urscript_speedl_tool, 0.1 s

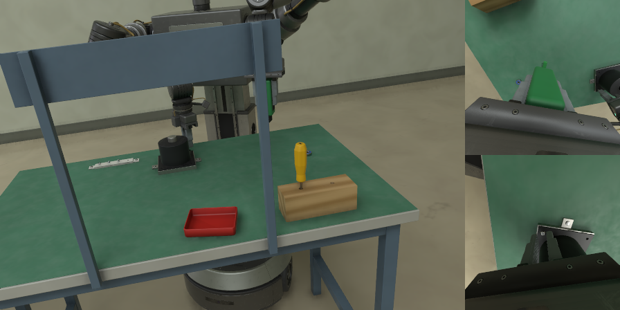R -216 523 1322, -1 100 0, 53 1 -85, 18. L 67 333 1126, 0 100 0, -95 0 32, 42. Base. Camera 575, -4 41 91, 99 10 0

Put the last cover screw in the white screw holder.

speedl(in_tool([0.001, -0.001, 0.052, 0.00, 0.00, 0.00]), a=5) # right
rq_move(214) # right
speedl(in_tool([0.000, 0.000, 0.000, 0.00, 0.00, 0.00]), a=5) # left
rq_move(185) # left
set_base([0.000, 0.000, 0.00])
